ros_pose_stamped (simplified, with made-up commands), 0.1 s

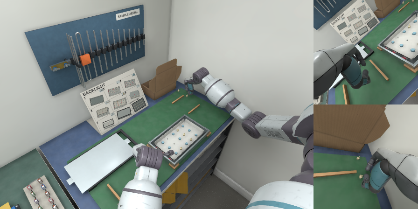R 802 -565 895, 0 0 -100, 82 -57 0, 4, tips 24 40 133, 27 76 136, 9 54 92. L 565 119 950, 0 -1 -100, -96 27 0, 6, tips 24 -39 133, 26 -77 135, 8 -54 93. Base. Camera 162 448 1783, 52 -54 -65, -71 -70 1
right_pose: {position: {x: 0.8021, y: -0.5653, z: 0.8951}, orientation: {x: -0.886, y: -0.464, z: 0.001, w: 0.000}}
right_gripper: {position: 0.0045}
right_thumb: {thumb_x: 0.0237, thumb_y: 0.0403, thumb_z: 0.1330}
right_index: {index_x: 0.0265, index_y: 0.0763, index_z: 0.1355}
right_middle: {middle_x: 0.0090, middle_y: 0.0541, middle_z: 0.0924}
left_pose: {position: {x: 0.5651, y: 0.1187, z: 0.9495}, orientation: {x: 0.602, y: -0.798, z: 0.006, w: 0.004}}
left_gripper: {position: 0.0062}
left_thumb: {thumb_x: 0.0245, thumb_y: -0.0389, thumb_z: 0.1332}
left_index: {index_x: 0.0263, index_y: -0.0772, index_z: 0.1349}
left_middle: {middle_x: 0.0081, middle_y: -0.0538, middle_z: 0.0928}
base: {forward: 0.0000, left: 0.0000, turn_left: 0.000}

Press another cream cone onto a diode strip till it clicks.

right_pose: {position: {x: 0.8019, y: -0.5653, z: 0.8948}, orientation: {x: -0.886, y: -0.464, z: 0.001, w: 0.000}}
right_gripper: {position: 0.0043}
right_thumb: {thumb_x: 0.0235, thumb_y: 0.0402, thumb_z: 0.1330}
right_index: {index_x: 0.0265, index_y: 0.0757, index_z: 0.1350}
right_middle: {middle_x: 0.0089, middle_y: 0.0542, middle_z: 0.0920}
left_pose: {position: {x: 0.5710, y: 0.1552, z: 0.9485}, orientation: {x: 0.663, y: -0.749, z: 0.001, w: 0.001}}
left_gripper: {position: 0.0066}
left_thumb: {thumb_x: 0.0246, thumb_y: -0.0390, thumb_z: 0.1331}
left_index: {index_x: 0.0260, index_y: -0.0772, index_z: 0.1348}
left_middle: {middle_x: 0.0080, middle_y: -0.0539, middle_z: 0.0929}
base: {forward: 0.0000, left: -0.0001, turn_left: 0.000}
